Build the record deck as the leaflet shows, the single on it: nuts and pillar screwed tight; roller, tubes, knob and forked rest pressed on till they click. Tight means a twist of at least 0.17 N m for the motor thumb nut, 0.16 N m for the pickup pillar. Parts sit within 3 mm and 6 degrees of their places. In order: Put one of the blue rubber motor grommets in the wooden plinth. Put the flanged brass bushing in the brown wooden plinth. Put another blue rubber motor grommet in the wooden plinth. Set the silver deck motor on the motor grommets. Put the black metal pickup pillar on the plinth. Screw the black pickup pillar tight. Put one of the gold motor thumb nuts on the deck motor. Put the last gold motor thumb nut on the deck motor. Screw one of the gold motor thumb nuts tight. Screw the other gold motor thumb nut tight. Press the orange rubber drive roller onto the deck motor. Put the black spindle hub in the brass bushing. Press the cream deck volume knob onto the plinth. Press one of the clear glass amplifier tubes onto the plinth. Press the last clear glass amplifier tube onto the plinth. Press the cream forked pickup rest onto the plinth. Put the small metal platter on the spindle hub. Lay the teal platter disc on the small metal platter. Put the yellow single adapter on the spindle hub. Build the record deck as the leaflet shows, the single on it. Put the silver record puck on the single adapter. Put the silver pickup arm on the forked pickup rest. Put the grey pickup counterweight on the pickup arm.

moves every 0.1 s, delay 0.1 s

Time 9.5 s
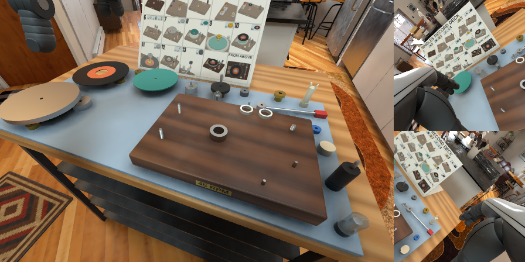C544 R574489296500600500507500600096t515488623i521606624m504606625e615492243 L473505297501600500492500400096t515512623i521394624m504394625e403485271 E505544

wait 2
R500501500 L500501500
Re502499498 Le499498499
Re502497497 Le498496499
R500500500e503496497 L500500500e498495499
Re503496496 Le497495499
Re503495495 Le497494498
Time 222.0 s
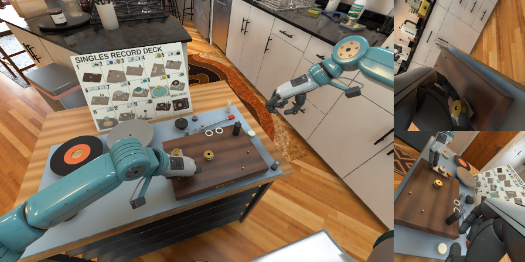C549 R566592354500600500401500513010t517529606i518564608m506543574e619543290 L488620314493595529402499480016t518475606i518432608m506455563e408583258 E482549

R499500499500499500500t500497500i500503500 L500498500t499502500i499497500m500501505
R491501496500496500500t499493500i499507500e498499503 L499490500m500502507
R481503491500492500500i499507500e496500506 L496481499499499500500m500502507
R471505485500488500500 L487474495497496500500m500500506
R463506481500485500500 L477471491496493499500m500499504
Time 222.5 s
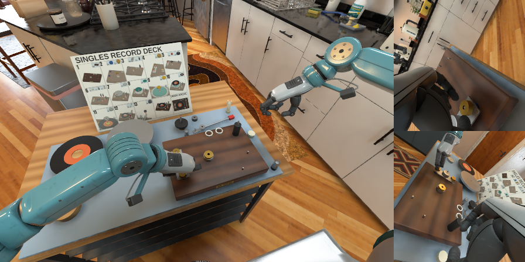C549 R559594350500600500400500502020t516523606i517572608m506543574e617544292 L485613313493596527403499477018t517477606i517430608m506457571e406580259 E482549

R458506479500483500500 L467471488495489498500m500499503
R457507478500482500500 L459475485493487498500
R456508477500482500500 L456478484492486497500
R456508477499482500500 L455481483492485496500
R456508478499482500500e475511521 L454483482492485496500
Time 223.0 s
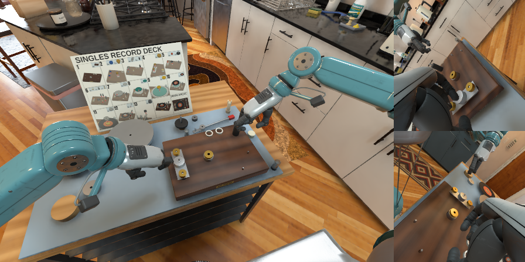C549 R536597338500600500405501469020t516522607i517572608m506543574e608550300 L464599304493599514411500455019t517477606i517430608m506456574e390574249 E482549

R455508478500481500500e472510521 L453485482493485496500
R455509477500481501500e469512520 L456488484493486496500
R456510477500482501500e466513519 L460490485494488496500
R457511478500482500500 L467492488495490497500
R456512478500482500500 L475494491496492497500
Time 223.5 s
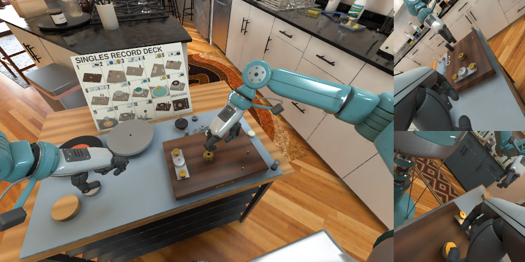C549 R512603326500600500421500439020t516522607i517572608m506543574e591557311 L442593296499600502424500435019t517477606i517430608m506456574e376566231 E482549

R456514478500482500500 L486497495
R457516478500483500500
R462517481500484500500
R469517484500487501500 L501501501500499500500
R479517489500491501500e477507502
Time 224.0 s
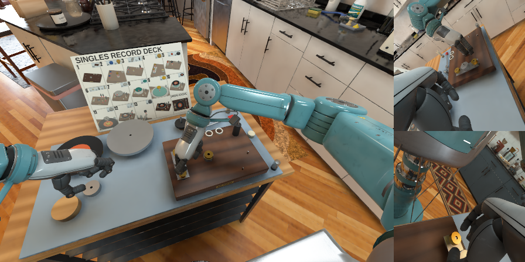C549 R491611316500600500443500418020t516522607i517572608m506543574e568564316 L439593294500600500427500432019t517477606i517430608m506456574e375565228 E482549

R488516493500495500500 L500500500500500500500
R495509497
hold
R500500500
hold
R500501500
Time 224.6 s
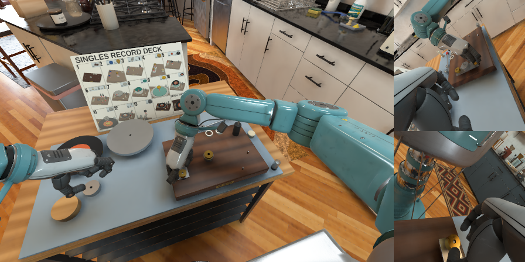C549 R487615314500600500447500415020t516522607i517572608m506543574e564565316 L439592294500600500427500432019t517477606i517430608m506456574e375565228 E482549

R500504500
R500506500
R499507500
R499508500t500503500i500497500
R500506500t501505500i501492500
